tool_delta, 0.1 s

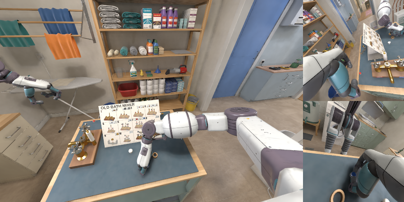R -35 696 268, 0 100 0, -39 0 -92, 5, tips 24 37 133, 27 73 135, 9 53 88. L -618 365 493, -1 100 -1, -79 -1 -61, 28, tips 24 -25 134, 25 -92 135, 9 -54 93. Base. Camera 707, 0 59 81, 100 0 0

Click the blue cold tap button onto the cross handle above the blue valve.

R500500491500500500495t501505498i501494498m500500497 L500500500t500501500i499500500m500500500 B500500500
